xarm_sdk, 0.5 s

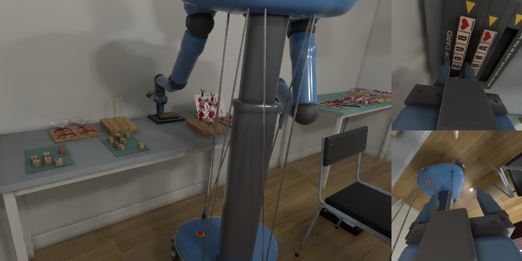R 220 -216 93, 0 0 -100, 0 -100 0, 94. L 602 400 31, 0 0 -100, -89 -46 0, 32. Base. Camera -1047 319 512, 94 -9 -34, -8 -100 6
right.set_servo_cartesian([219.6, -215.5, 92.6, -179.9, -0.1, 0.0])
right.set_gripper_position(850)
left.set_servo_cartesian([601.8, 399.7, 30.8, 179.8, 0.1, -62.6])
left.set_gripper_position(290)
base.move(0.0, 0.0, 0.0)

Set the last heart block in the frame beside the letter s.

right.set_servo_cartesian([219.6, -215.6, 92.7, -179.9, -0.1, 0.0])
left.set_servo_cartesian([594.4, 403.1, 57.7, 179.8, 0.1, -61.6])
base.move(0.1, 0.1, 0.0)
